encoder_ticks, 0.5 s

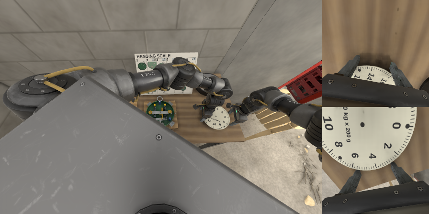R joints 78 13 -123 57 -54 8 24, 598 -215 22, -1 0 -100, 90 44 -1, 80. L joints 69 -12 -105 50 -69 -9 88, 511 -35 22, 0 1 -100, 90 44 0, 80. Torso joints 897. Base. Head 34 63. Camera 103 35 725, 37 26 -89, 56 -83 0
2935,2194,650,2697,1436,2140,2323,80,2831,1913,853,2613,1263,1942,3054,80,897,0,0,2048,2439,2766

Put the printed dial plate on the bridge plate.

2932,2188,656,2706,1433,2128,2334,80,2829,1887,845,2561,1269,1959,3032,80,897,0,0,2048,2438,2765
